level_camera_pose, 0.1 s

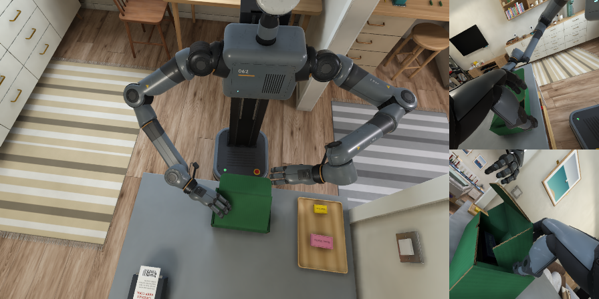R -7 958 177, 47 78 -41, 68 -62 -39, 55, tips 17 14 123, 27 89 124, 6 83 124, -15 79 121. L 237 855 289, -19 95 25, 98 16 12, 68, tips 17 -4 124, 27 -89 125, 6 -89 125, -16 -90 121. Base. Camera 1073, 1 91 41, 100 -1 0
R498740294547578459568438461055t500500500i500500500m500500500r500500500 L559714322481595525598516512068t500500500i500500500m500500500r500500500 B500500500

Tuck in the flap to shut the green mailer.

R498741294547578459568438461057t499498500i500497500 L551714328490592538599508506069
